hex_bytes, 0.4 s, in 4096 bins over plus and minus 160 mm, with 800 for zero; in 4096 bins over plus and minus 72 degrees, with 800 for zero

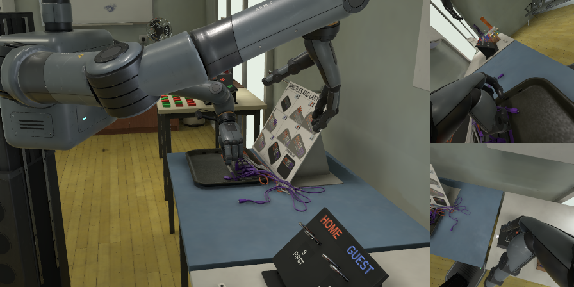R 146 172 825, -57 75 35, 80 61 0, 96, tips 17 -13 122, 29 106 123, 6 107 125, -18 107 121. L 39 500 1374, 2 100 -9, -26 9 96, 11, tips 17 -26 108, 26 -65 109, 6 -44 75, -13 -40 67. Base. Camera 558, 0 30 95, 100 1 0

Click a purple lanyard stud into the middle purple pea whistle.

80080080080080080000080080080080080080080080080080080080082981689D7A2844A0CE418017F380D8007DB80D80080080C800800800800800800
